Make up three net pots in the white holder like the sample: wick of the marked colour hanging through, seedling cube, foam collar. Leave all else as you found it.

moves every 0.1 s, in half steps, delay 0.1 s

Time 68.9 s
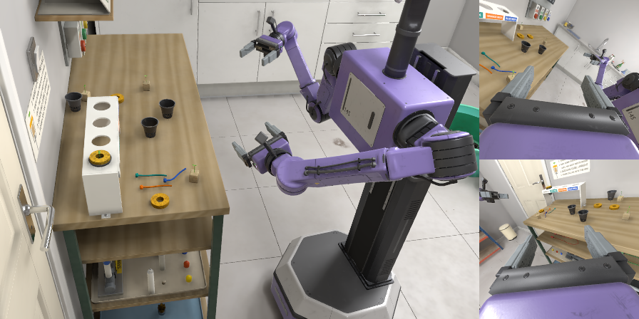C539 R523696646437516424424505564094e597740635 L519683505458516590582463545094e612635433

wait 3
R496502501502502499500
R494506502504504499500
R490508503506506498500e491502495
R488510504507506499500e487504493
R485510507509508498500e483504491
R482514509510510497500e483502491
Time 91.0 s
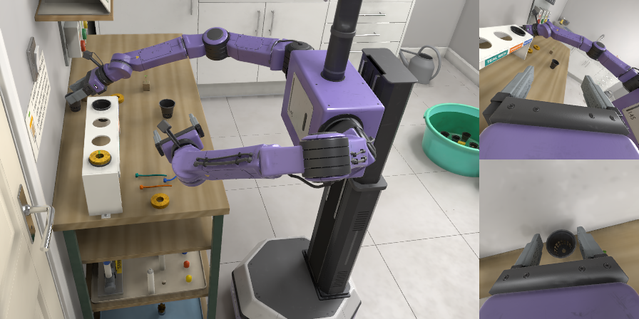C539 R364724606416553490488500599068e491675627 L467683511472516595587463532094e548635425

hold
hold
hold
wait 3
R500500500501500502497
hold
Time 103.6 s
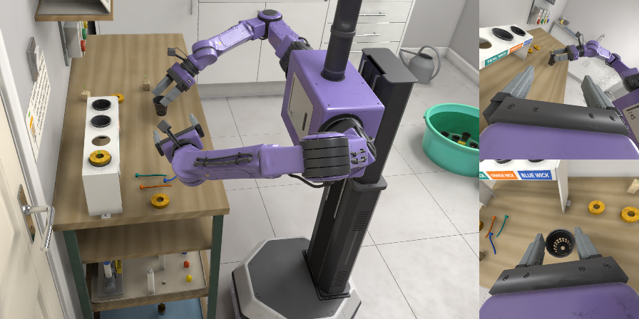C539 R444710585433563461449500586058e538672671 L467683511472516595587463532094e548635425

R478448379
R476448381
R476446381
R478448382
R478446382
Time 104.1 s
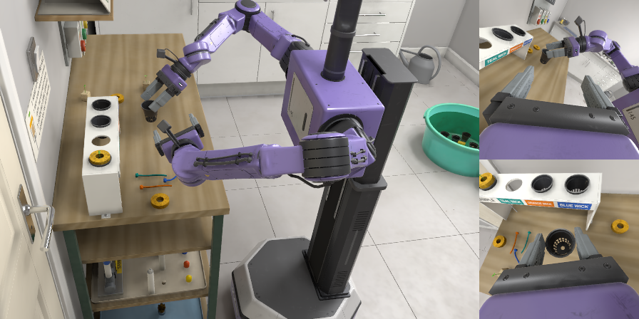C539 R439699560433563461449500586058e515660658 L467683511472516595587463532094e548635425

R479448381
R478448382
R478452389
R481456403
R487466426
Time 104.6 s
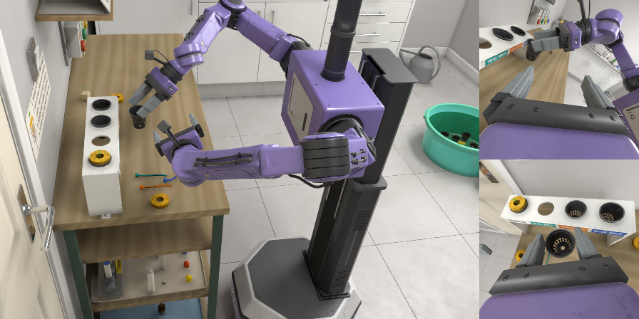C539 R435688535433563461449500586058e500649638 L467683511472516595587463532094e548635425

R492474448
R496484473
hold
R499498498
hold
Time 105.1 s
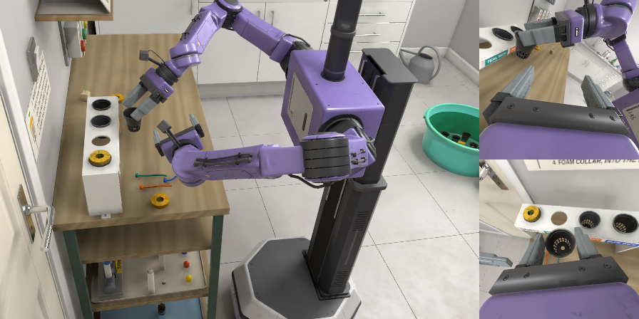C539 R434684526433563461449500586058e496646627 L467683511472516595587463532094e548635425

hold
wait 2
R491500495
R477498487
R457496475
R439496465
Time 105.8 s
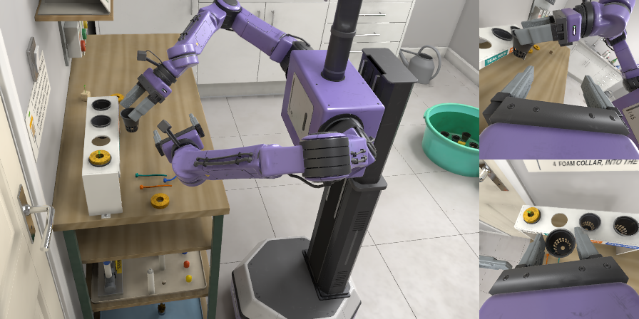C539 R431684525433563460449500586058e496646626 L467683511472516595587463532094e548635425

R424496456
R419498452
R424510456
R436528464
R460548478
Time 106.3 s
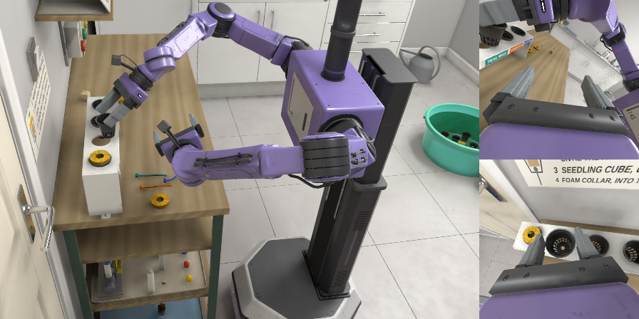C539 R416684515433563461449500586058e491648613 L467683511472516595587463532094e548635425

R480560491
R493560498
R500552500
R502540499
R502532499
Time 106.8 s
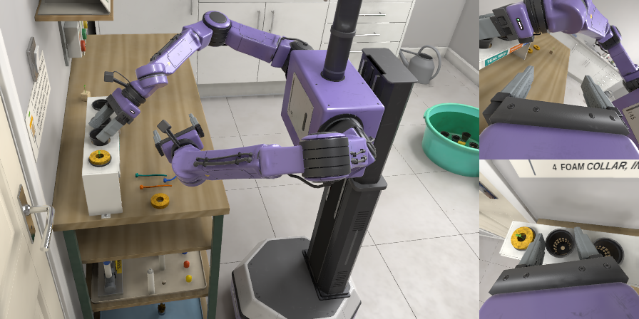C539 R412696513433563460449500586058e489654609 L467683511472516595587463532094e548635425

R500520500
hold
hold
hold
R500500500500500500511 L498506494498496501500
R500498500 L494512487498492504500
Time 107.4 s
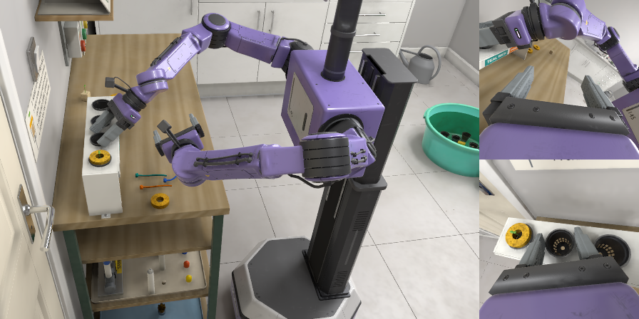C539 R412699513433563460449500586058e488656609 L467683511472516595587463532094e548635425

R500488500 L492522473495484507500
R506476501500500497500 L487530462495476509500
R528470506502504493500 L486538450492468512500
R558472512506508485500 L484544441491464515500
R590486520510514477500 L483548437490462516500
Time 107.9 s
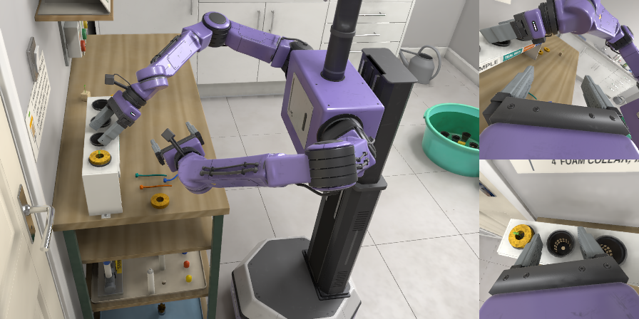C539 R413696513434564461449500586069e489654609 L465688505459517590584469544094e552638421

R609502521512518470495 L480550434490460516500
R610530512514520466500e508474494 L479550435490460516500
R597552497514520463493 L479548435490460516500
R573574480514520466500 L480548437490462513500
R552588466514520466478 L483546437490462513500
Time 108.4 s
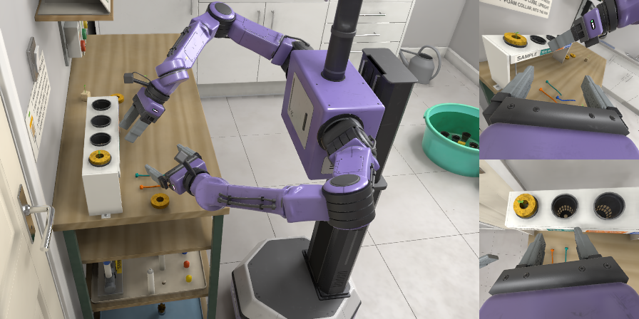C539 R432697517442577472459502591057e491647610 L461697493436517575572481566094e562653411

R534592460512518470500 L486546437490464513500
R526590459510516471500 L486546434488464514500
R518576465508512478500 L484544436488464514500
R513558474508510484500 L485540440488466514500
R508536484 L489534450492470512500
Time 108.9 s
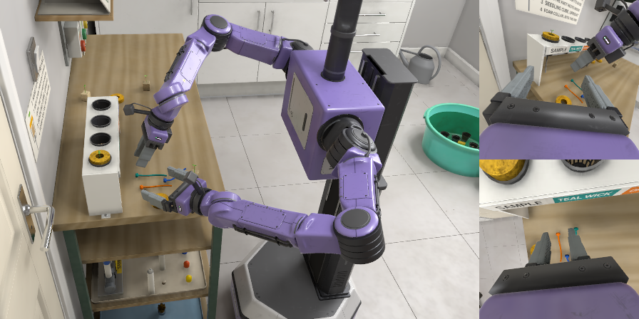C539 R441715510459590487472501596035e489653595 L458706479417514554553492584094e570669407

R504516492502502496500 L493526462493478508500
L495516478495486504500
R500500500 L497508490
hold
hold
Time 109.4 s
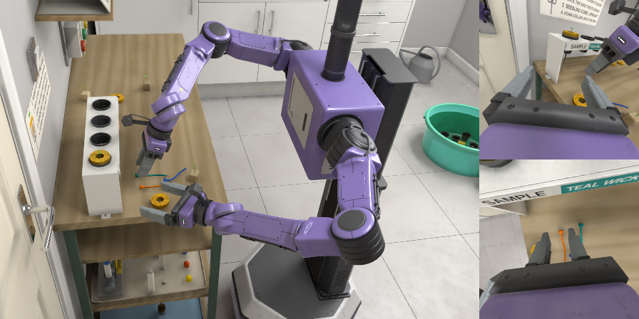C539 R443721507464593491475500597035e489655590 L456712470408511538538500593094e569669408

hold
hold
hold
R497510500
R496522498500500500497
R493542498500498500500
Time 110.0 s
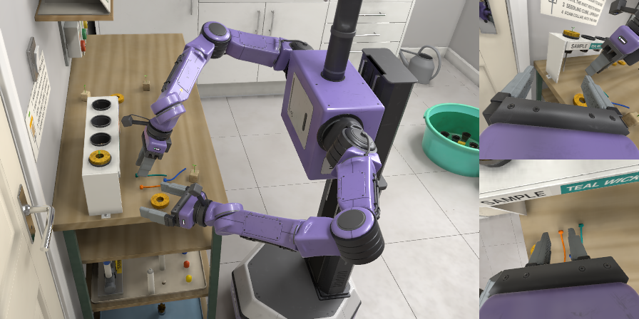C539 R443722507464593491475500597035e489655591 L456713470408511537538500593094e569669408

R489558496
R488566497500496500497
R489566499
R494552499500498500497
R497538500
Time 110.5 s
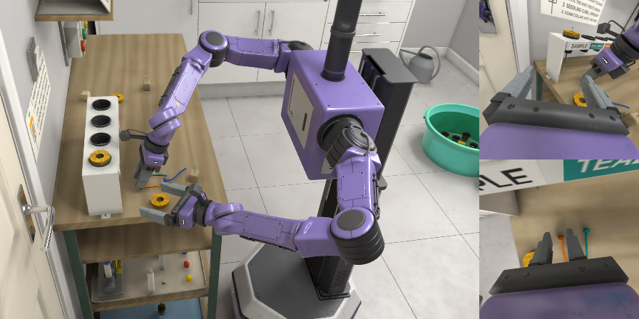C539 R440734506464593490473500596026e488662588 L456713470408511537538500593094e569669408

R500522500500500500497
hold
R500502500500500500497
hold
R500500500500500500497
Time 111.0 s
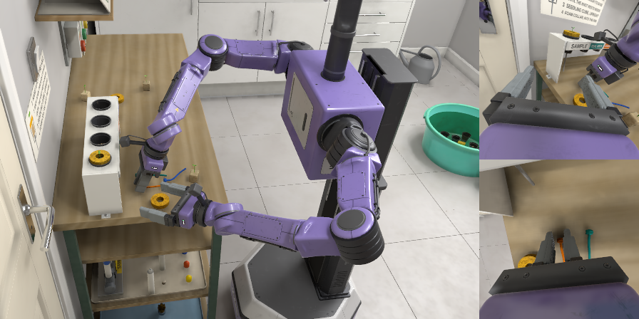C539 R440738506464593490473500596020e487665588 L456713470408511537538500593094e569669408

hold
R501500502500500500497
hold
R501500502500500500497
hold
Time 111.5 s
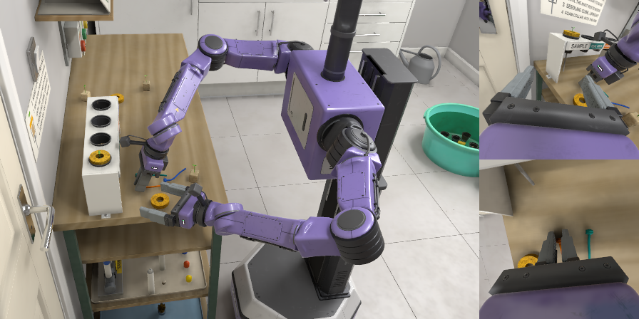C539 R440738506464593490473500596013e487665588 L456713470408511537538500593094e569669408

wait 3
R504488502
R510472503
R519446505
R525422508498500501500
R522400515498498504500
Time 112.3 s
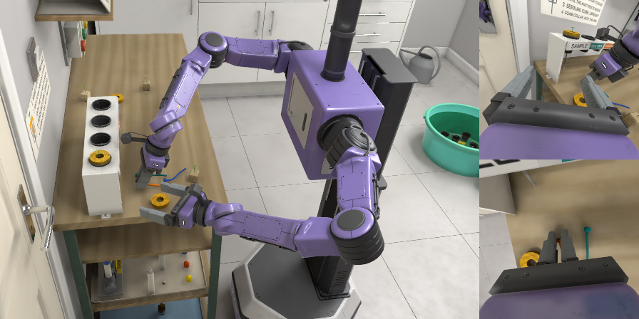C539 R442734507464593490473500596013e487662589 L456713470408511537538500593094e569669408

R510386525499496508500
R484384538500492516500
R460388550497488522500
R441396557498486527500
R429400562498484530500
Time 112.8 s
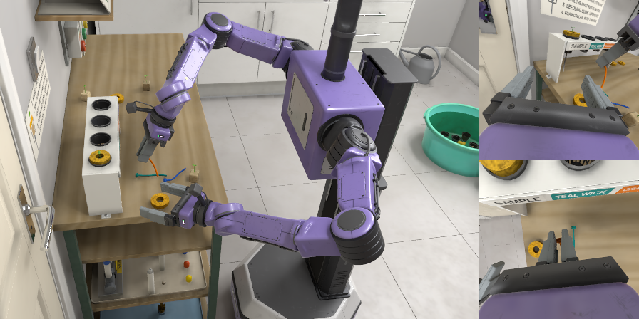C539 R443713511459590488470499595013e489650599 L456713470408511537538500593094e569669408

R426402561497484531500
R426402561497484531500
R426402561498486532500
R423402561498486532500
R417406553496484534500
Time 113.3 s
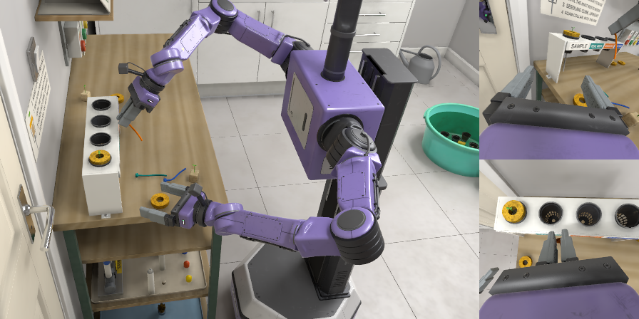C539 R428692524442579480460494591013e493644613 L456713470408511537538500593094e569669408

R408414545496484534500
R406440526497484531500
R411466507498488527500
R432492495498490520500
R457506494
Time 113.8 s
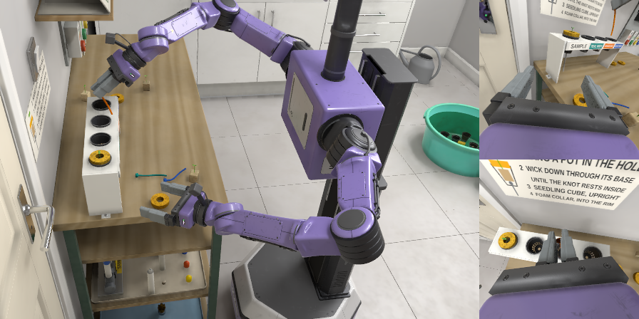C539 R407674533427562470452485586013e494645619 L456713470408511537538500593094e569669408

R481510495499498506500
hold
R499502498500500503500
hold
hold
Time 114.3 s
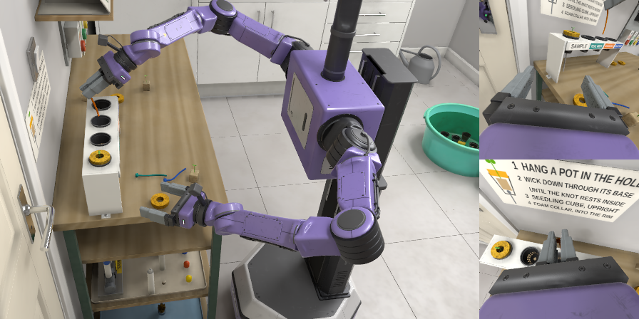C539 R402675532425557468451483585013e492647617 L456713470408511537538500593094e569669408

hold
R501500502
hold
hold
hold
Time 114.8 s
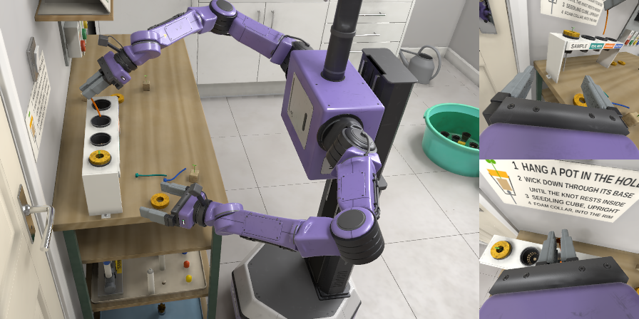C539 R402675532425557467450483585013e492647618 L456713470408511537538500593094e569669408

hold
hold
hold
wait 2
R502512499
R500524497
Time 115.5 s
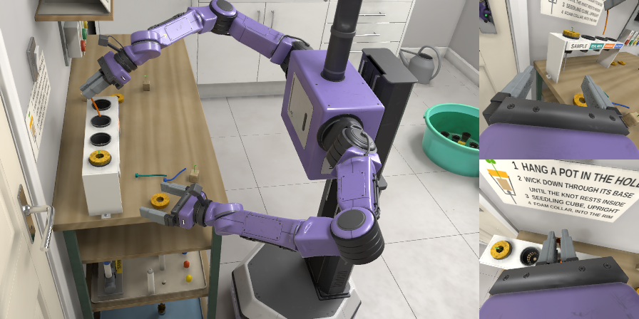C539 R402675532425557467450483585013e492647618 L456713470408511537538500593094e569669408

R500536497
R499538498
R500540500
R500542500
R502540499
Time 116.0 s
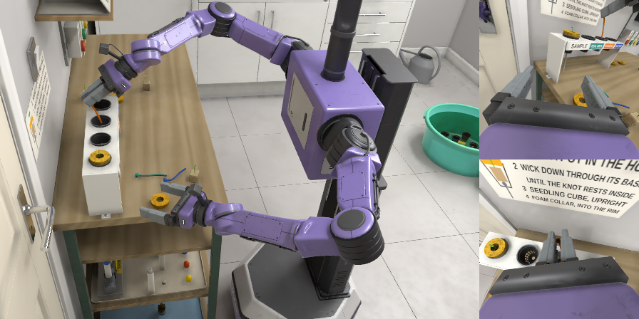C539 R402681531425557467451483585013e492650618 L456713470408511537538500593094e569669408

R500540500
R500540500
R503538500
R506534501497502500500
R511530504494504499500
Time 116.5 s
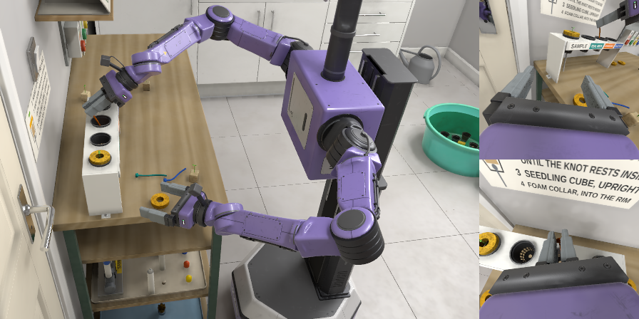C539 R402690531424557467450483585013e491653618 L456713470408511537538500593094e569669408

R516524510484508500500
R520518515477514500500
R522516518474516500500
R519516518476514499500
R513522513483510498500
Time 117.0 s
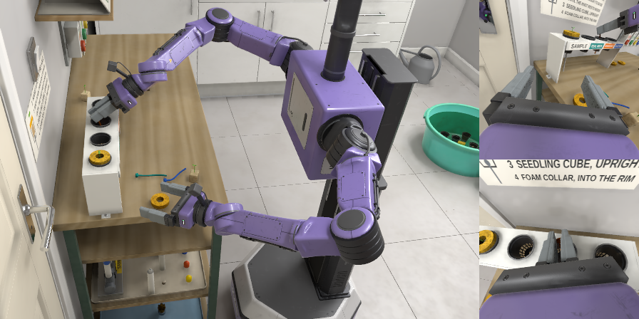C539 R405696533422553467456493590013e491657623 L456713470408511537538500593094e569669408

R508524507
R502520503497502500500
R500510500
R500504500
hold
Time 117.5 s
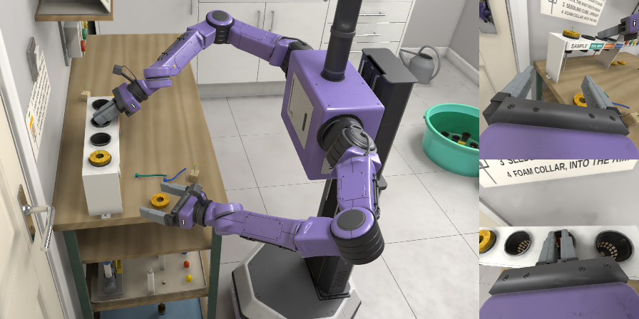C539 R407699535421552466460500592013e492660626 L456713470408511537538500593094e569669408

hold
R500500500500500500506
hold
hold
hold
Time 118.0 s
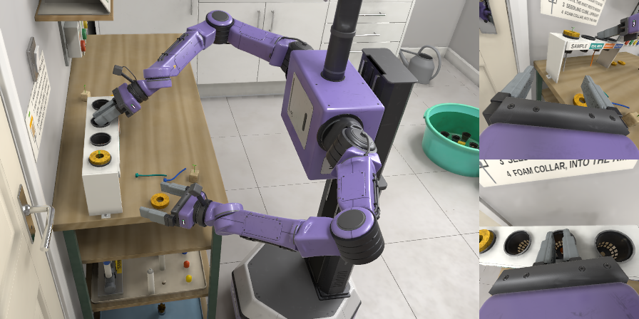C539 R407700535421552466460500592019e491660626 L456713470408511537538500593094e569669408

R500492500
R500478500
R508464497500502497500
R521452488501504494500
R547462473503506488500
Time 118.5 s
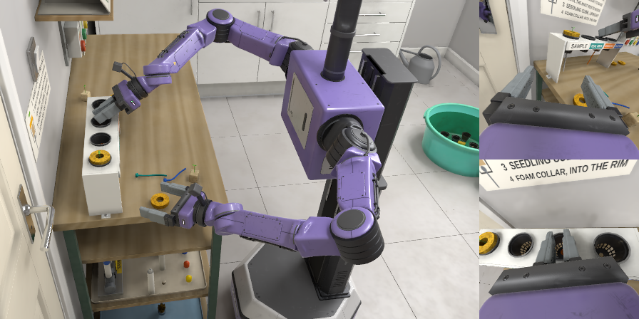C539 R407696535422552466461500592019e492658626 L456713470408511537538500593094e569669408

R579484455505510478500
R602512442509514470500
R614532435510518464500
R608552440512520460505
R594576451512520460500
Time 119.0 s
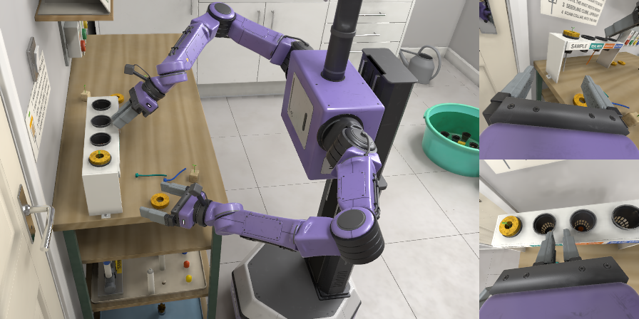C539 R425696525430567476470502595022e492650618 L456713470408511537538500593094e569669408

R569596468512518460512
R542610485510516464500
R519602495508514471500
R508580501507510479500
R504550502503506488500
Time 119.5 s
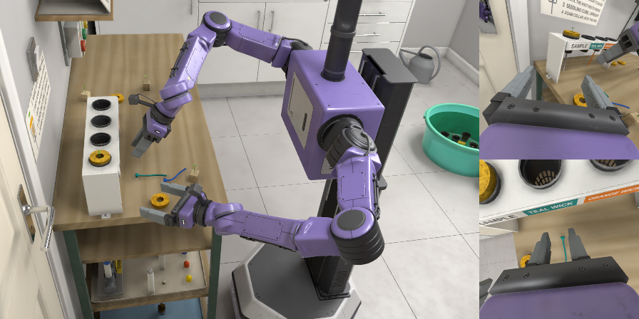C539 R437714520446584489481501598036e489653605 L456713470408511537538500593094e569669408

R501524502
hold
hold
hold
R500500500
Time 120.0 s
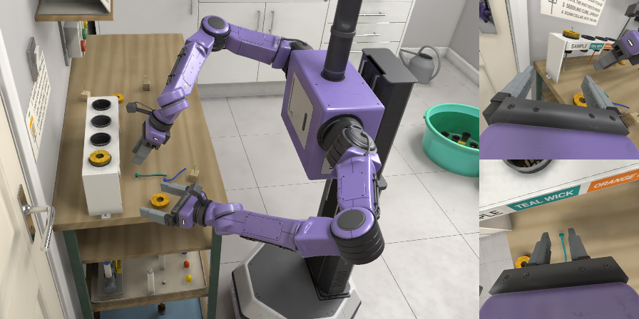C539 R437720520451587492484500599036e488656603 L456713470408511537538500593094e569669408

hold
hold
hold
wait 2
R498510501
R496522501502500499497
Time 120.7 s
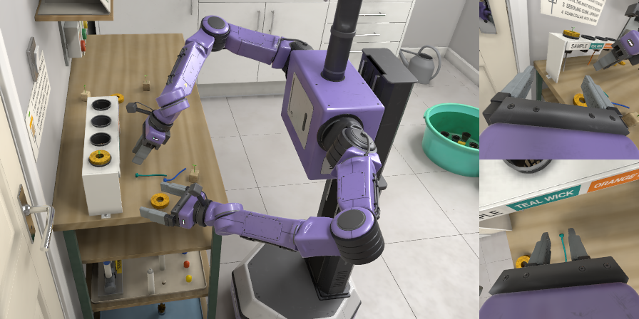C539 R437720520451587492484500599036e488656603 L456713470408511537538500593094e569669408

R490544500502498499500
R486558498500496500497
R488566497
R490564497500498500497
R494552499500498500500
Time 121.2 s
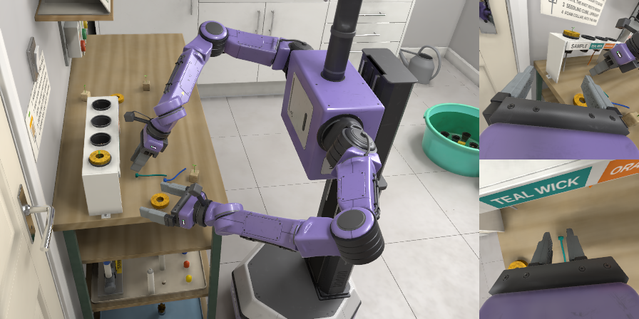C539 R435728520451587492483500599030e487660602 L456713470408511537538500593094e569669408

R497540500500498500497
hold
R500510500500500500497
hold
R500500500500500500497
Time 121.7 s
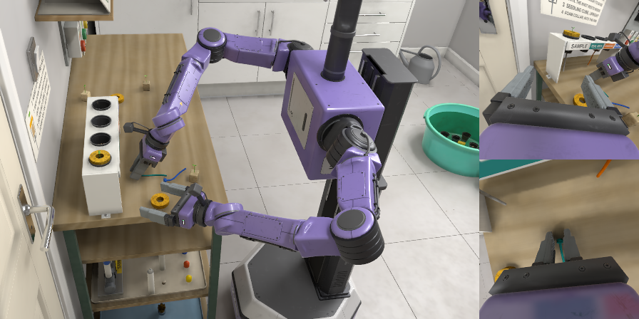C539 R434737520451587491482500598021e486665601 L456713470408511537538500593094e569669408

hold
R500500500500500500497
hold
R500500500500500500497
hold
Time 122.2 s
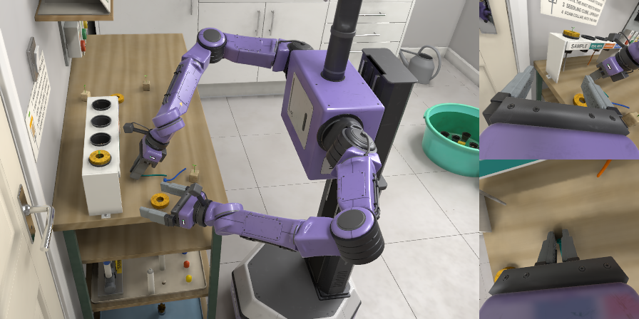C539 R434737519451587491482500598015e486665601 L456713470408511537538500593094e569669408

hold
hold
R506486501
R511470501
R521444504
R527422504
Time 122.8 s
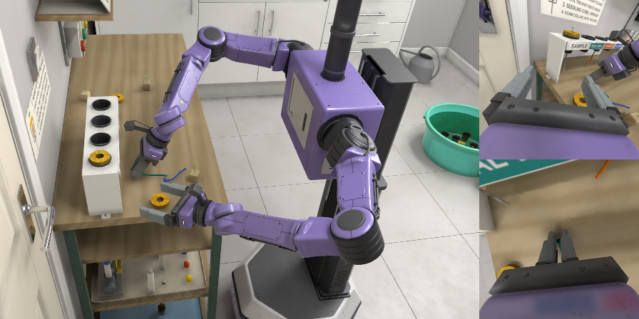C539 R435734520451587491482500598013e486664601 L456713470408511537538500593094e569669408

R525398503500498503500
R513382500501496507500
R488374494501490514500
R464374487502486519500
R445376482503482523500
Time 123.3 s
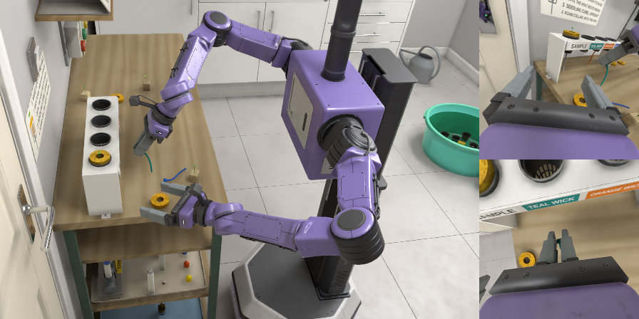C539 R437712520447584489478499598013e489652605 L456713470408511537538500593094e569669408

R435378480503482523500
R431380478504480525500
R429382478503480526500
R423388477501480527500
R416398478502480529500
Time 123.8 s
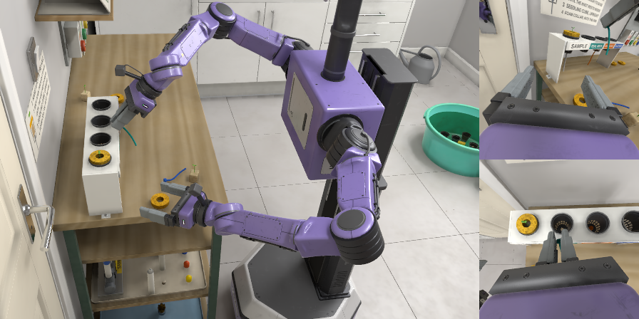C539 R424686515435574483466492594013e491644602 L456713470408511537538500593094e569669408

R409428478503482526500
R411458479502484522500
R432490485501490514500
R454506491500494510500
hold
